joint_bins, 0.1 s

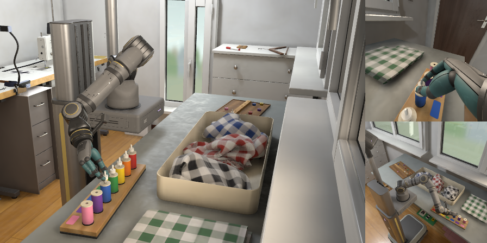R joints 44 63 -52 93 124 58 -59, 257 -534 99, 64 4 -77, 10 -99 4, 5, tips 14 26 105, 13 49 105, 6 38 53. Torso joints 552. Base. Camera 733 -1362 580, -28 91 -32, 95 30 2

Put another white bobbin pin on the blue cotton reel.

128 128 128 128 129 128 127 0 128 128 128 128 128 128 128 128 128 128 128 128 128
